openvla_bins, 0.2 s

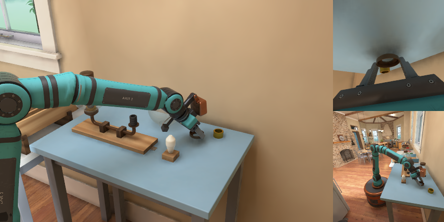R 126 87 1310, 52 56 64, -54 -36 76, 60. Base. Camera 698, -1 -90 -44

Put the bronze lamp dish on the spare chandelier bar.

106 107 115 129 123 126 120 128 128 128
